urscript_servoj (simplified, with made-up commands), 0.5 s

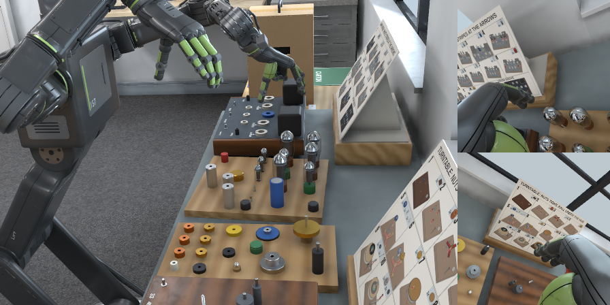R joints 128 65 -82 106 -93 105 -128, 422 -338 452, -1 0 -100, 97 -26 -1, 96, tips 15 -12 123, 21 106 124, 4 106 125, -13 107 122, -28 104 102. L joints 104 21 -94 91 66 -96 97, 561 88 265, 1 0 -100, -86 -51 -1, 96, tips 15 12 123, 23 -106 124, 6 -106 125, -10 -40 66, -21 -39 60. Torso joints 441. Base. Camera 650 -1253 735, -16 89 -42, 99 14 -7
right: servoj([2.2362, 1.1381, -1.4301, 1.8489, -1.6286, 1.8379, -2.2398])
right: rq_move(0)
right: set_thumb([0.015, -0.012, 0.123])
right: set_index([0.021, 0.106, 0.124])
right: set_middle([0.004, 0.106, 0.125])
right: set_ring([-0.013, 0.107, 0.122])
right: set_little([-0.028, 0.104, 0.102])
left: servoj([1.8188, 0.3728, -1.6455, 1.5796, 1.1514, -1.6710, 1.6943])
left: rq_move(0)
left: set_thumb([0.015, 0.012, 0.123])
left: set_index([0.023, -0.106, 0.124])
left: set_middle([0.006, -0.106, 0.125])
left: set_ring([-0.010, -0.040, 0.066])
left: set_little([-0.021, -0.039, 0.060])
set_torso([0.441])
set_base([0.000, 0.000, 0.0000])

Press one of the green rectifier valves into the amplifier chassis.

left: servoj([1.7473, 0.3766, -1.6749, 1.6038, 1.0878, -1.6338, 1.7412])
left: rq_move(87)
left: set_thumb([0.015, -0.008, 0.124])
left: set_index([0.024, -0.082, 0.125])
left: set_middle([0.006, -0.085, 0.125])
set_base([0.000, 0.000, 0.0002])
